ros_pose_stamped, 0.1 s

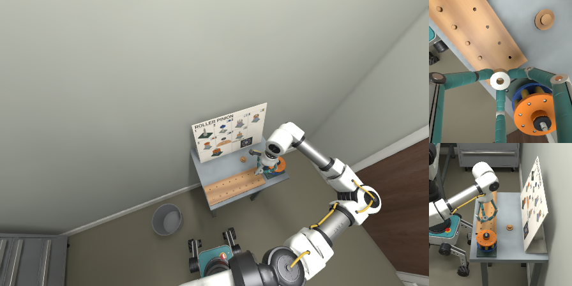R 448 -338 900, 0 1 -100, 51 -86 -1, 25, tips 0 -19 199, 16 10 199, -16 10 199. Base. Camera 195 -26 1724, 50 -12 -86, -24 -97 0
pose: {position: {x: 0.4482, y: -0.3378, z: 0.9002}, orientation: {x: -0.964, y: -0.264, z: 0.001, w: 0.004}}
gripper: {position: 0.0249}
thumb: {thumb_x: 0.0000, thumb_y: -0.0190, thumb_z: 0.1986}
index: {index_x: 0.0160, index_y: 0.0100, index_z: 0.1989}
middle: {middle_x: -0.0160, middle_y: 0.0096, middle_z: 0.1992}
base: {forward: 0.0000, left: 0.0000, turn_left: 0.000}

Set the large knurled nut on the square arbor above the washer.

pose: {position: {x: 0.4576, y: -0.3789, z: 0.9166}, orientation: {x: -0.890, y: -0.455, z: 0.000, w: -0.001}}
gripper: {position: 0.0103}
thumb: {thumb_x: 0.0000, thumb_y: -0.0065, thumb_z: 0.1952}
index: {index_x: 0.0008, index_y: 0.0003, index_z: 0.1933}
middle: {middle_x: 0.0003, middle_y: -0.0013, middle_z: 0.1928}
